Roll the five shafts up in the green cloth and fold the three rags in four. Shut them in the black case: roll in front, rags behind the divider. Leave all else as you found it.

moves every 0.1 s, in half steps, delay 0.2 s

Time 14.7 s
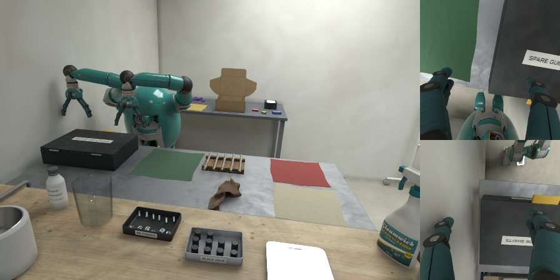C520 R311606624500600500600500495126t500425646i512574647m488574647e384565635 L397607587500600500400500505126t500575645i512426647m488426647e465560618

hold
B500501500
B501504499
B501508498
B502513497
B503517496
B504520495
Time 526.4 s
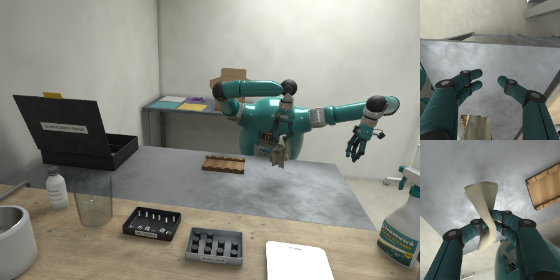C520 R581604536500600500418500557000t500492644i512508645m488509645e513557565 L654613515483598503483500401026t500522645i512479647m488479646e713568568

B500499500
B499496500
B498493500
B498491500
B498488500
B497486500
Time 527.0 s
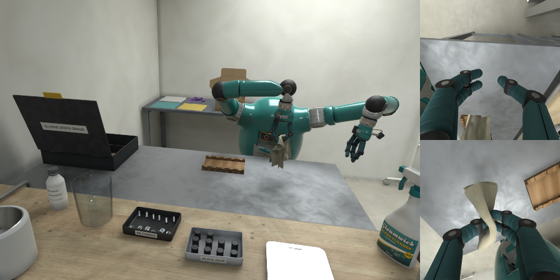C520 R579604537500600500418500557000t500492644i512508645m488509645e511557566 L652613516483598503483500401026t500522645i512479647m488479646e710568569

B496483500
L498500501 B495481500
B495479500
B495476500
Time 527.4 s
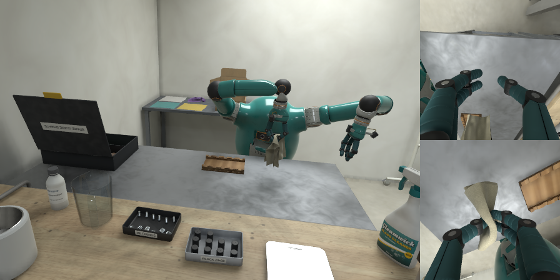C520 R573604539500600500418500557000t500492644i512508645m488509645e504557569 L646613518483598503483500401026t500522645i512479647m488479646e704568572

B494474499
B494472499
B493470500
B493469500
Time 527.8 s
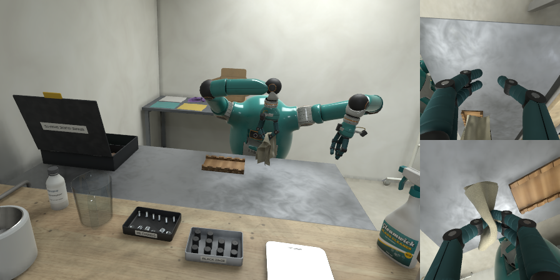C520 R563604544500600500418500557000t500492644i512508645m488509645e494557574 L636613522483598503483500401026t500522645i512479647m488479646e693568576

B492467500
B492465500
B492464500
B492463500
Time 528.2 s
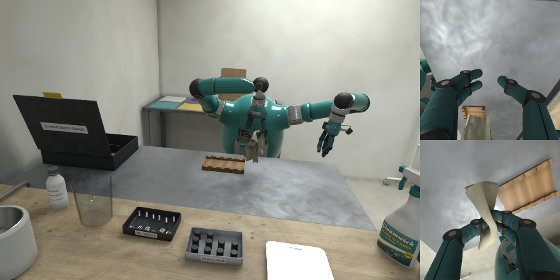C520 R550604549500600500418500557000t500492644i512508645m488509645e480557579 L623613528483598503483500401026t500522645i512479647m488479646e680568582

B491462500
B491461499
B491461499
B491460500
